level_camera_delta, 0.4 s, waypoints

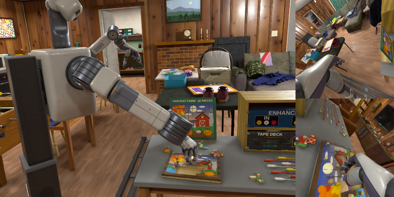R 164 576 1038, 1 100 -1, 72 -2 -69, 8, tips 15 37 124, 24 60 126, 7 59 126, -10 43 57, -22 41 52. L -107 164 1527, 0 100 0, -82 0 -58, 96, tips 15 12 123, 21 -106 124, 4 -106 125, -13 -107 122, -28 -104 102. Base. Camera 611, -1 25 97, 100 6 0

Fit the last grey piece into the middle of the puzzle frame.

R509482507500497500511t500493499i499503500m500504499r500498505l501497505 L500500500 B500500500
